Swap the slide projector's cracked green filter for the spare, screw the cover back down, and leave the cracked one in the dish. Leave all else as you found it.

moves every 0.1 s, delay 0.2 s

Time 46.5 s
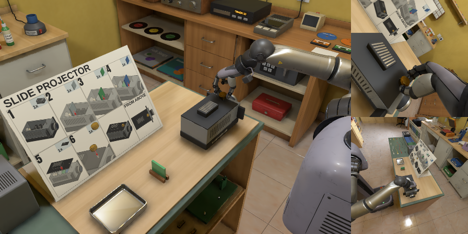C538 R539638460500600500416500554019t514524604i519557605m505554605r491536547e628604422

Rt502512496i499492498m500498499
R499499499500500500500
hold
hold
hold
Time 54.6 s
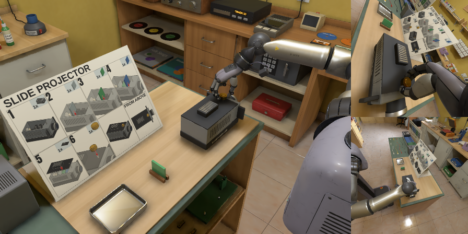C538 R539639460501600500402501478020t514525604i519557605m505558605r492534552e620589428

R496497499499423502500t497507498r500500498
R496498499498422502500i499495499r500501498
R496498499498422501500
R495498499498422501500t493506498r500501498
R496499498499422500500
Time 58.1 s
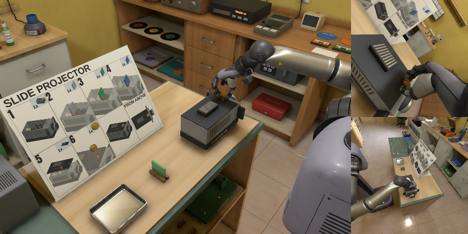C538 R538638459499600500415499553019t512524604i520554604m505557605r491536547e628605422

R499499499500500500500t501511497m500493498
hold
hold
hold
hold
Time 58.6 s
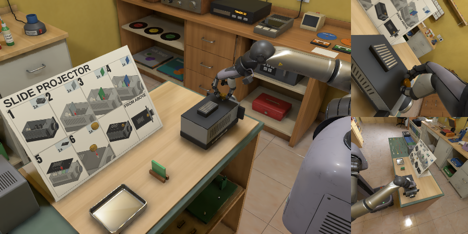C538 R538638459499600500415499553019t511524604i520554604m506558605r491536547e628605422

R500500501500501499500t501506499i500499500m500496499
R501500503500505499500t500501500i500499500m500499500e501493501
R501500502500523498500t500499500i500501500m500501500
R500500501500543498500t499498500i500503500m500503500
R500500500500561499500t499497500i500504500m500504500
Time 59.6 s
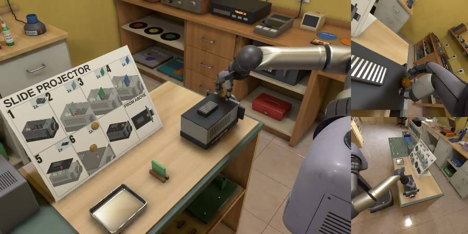C538 R539638459501600498483502599033t512517604i520563605m506563605r491535550e615583430

R498498499502578499500r500500503
R498498498502577500500t500499500r500500502
R498499498501577499500
R498499497501577499500e449497498
R499499498500577499500e455500497
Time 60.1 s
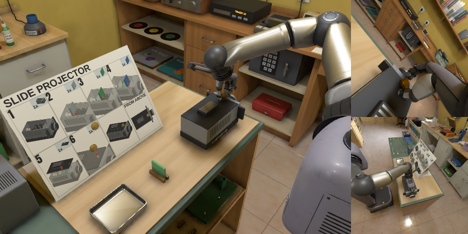C538 R539638460500600499576501565035t512515604i520564605m506563605r492534555e589570432

R498499498501576500500
R499499498501576500500
R499499498500576500500
R500499498500577500500
R500499499500577500500
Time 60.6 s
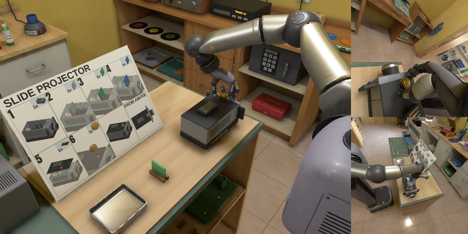C538 R539639460500600500595500469036t512515604i520564605m506563605r492534555e576572432

R500499499500577500500
R500499499500577500500
R500499499499577500500
R501499499499577500500
R500499499499577500500
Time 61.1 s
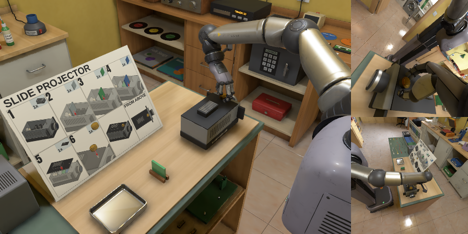C538 R538639460500600501522501403036t512515604i520564605m506563605r492534555e584577434

R500499498499577500500
R501499498499577500500e576522487
R500499497499577501500t500503500i500497500m500496500
R499499497500577502500t500510500i500489500m500490500
R496499496500574502500t501504499i500499500m500498499
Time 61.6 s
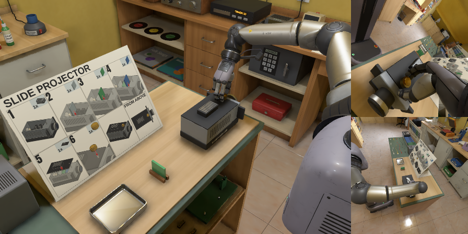C538 R539639460502600501428502431036t512515604i520564605m506563605r492534555e611581431

R495498497500557503500t501506499i499499500m499498499r500500498
R496497499500533503500t501508498i499498499m499496498
R498498500500496502500t501510498i499494499m500494498r500500497
R499499500500463500500t500509498m500494498
R500499500500440499500t500509498r500500498e458442520
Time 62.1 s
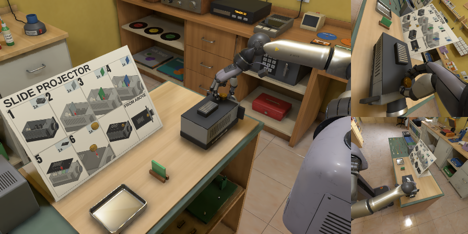C538 R539639459500600500400500500022t513524603i520558605m505558605r492534553e625598425

R499498501500429500500t500510498m500494499r500500498
R497498500499425502500i500495499r500500498
R496498499498423502500t497507498r500500498
R496498498498422502500m500492498r500501498
R496498498498422502500
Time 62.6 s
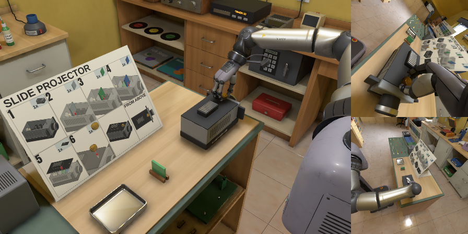C538 R539639460502600501429502429019t515526604i520558605m505559605r492534550e605578432

R496499498498422501500
R497499497499422500500t493507497i499497499r500501498
R498499497499422499500
R498499497500422499500t494509497m501496498r500501499
R500498498500422498500
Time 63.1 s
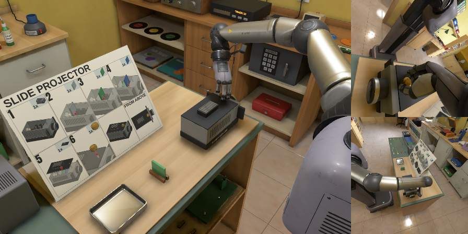C538 R539639460499600501524501403019t517524604i520556605m504556605r491535548e581576433

R500498498500422499500e489481493
R502498500500422499500t499506499i500497500m501500500
R501498500500422499500
R501498500500423499500t501507499m500499500
R501499499500423499500t502508498i500496499m499497499
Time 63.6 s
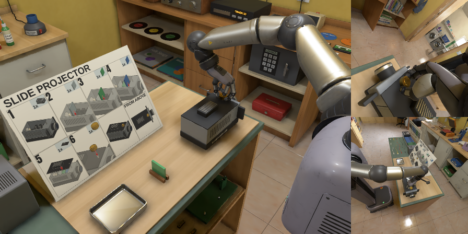C538 R538639459499600500596501471020t511524604i520558605m506556605r491536547e576570431

R500499499500423500500t501508498i500498499m500497499
R501499498500422500500t499509497m500496499
R501499497500422500500t497511497i500498500
R502499496500423500500t495511497i499498500
R502499497500423500500
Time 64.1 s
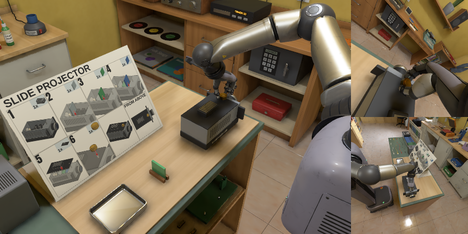C538 R538639460500600500574501567020t516523604i520555604m505556605r491536547e591565430

R502499498500424500500e581553493
R502499498501428500500t492510497i500498499
R500499497501434501500e564606485
R497499498501438501500t492511496m500499499e545601481
R496499498501436501500t498512497i500492499m500498500e529572480
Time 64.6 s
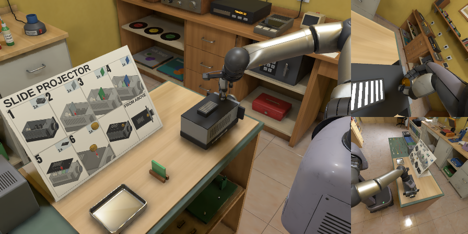C538 R539638460501600499484501599020t514523604i519557605m505555605r491536547e620585428

R498498500501436501500m500495499e520539483
R501497501502452501500t500512497i499494499m500493498
Ri499498499
Rt500511497
R500498501501495500500t499512497i499496499
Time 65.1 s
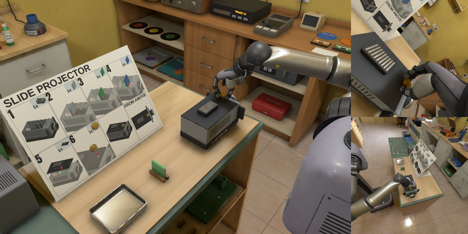C538 R538638459500600499419501559019t512524604i520554605m505557606r491536547e628604422

hold
hold
R500498501500500500500
hold
R500500499500500500500
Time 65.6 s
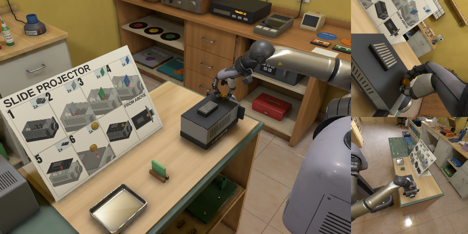C538 R539638459500600500415500553020t513524604i519555605m505557606r491536547e628604422

hold
hold
R499499500
R499499499500500500500
hold
hold
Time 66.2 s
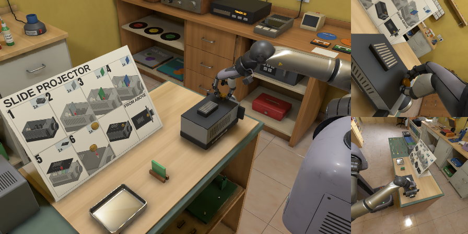C538 R539638459500600500415500553019t513524604i519555605m505557606r491536547e628604422

hold
R500499500t499511497i500496499m500494498
R500499501500505499500t500505498i500498499m500497499
R500499501500524499500t500499500i500501500m500501500
R500499501500546499500t500498500i500502500m500502500
R500499500500563500500t499497500i500503500m500503500
R499499500501572500500t500497500i499503500m500504500
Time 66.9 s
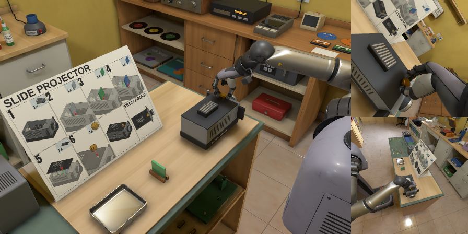C538 R539638459500600500422500563022t513522604i520556605m505558606r491536547e627602423

R499499500501576501500t500494500i499506500m500505500r500499503
R499499500502577501500i500505500r500499504
R499499500502578500500t500496500r500499504
R499498500503578500500r500499505
R498498499502578499500r500499504
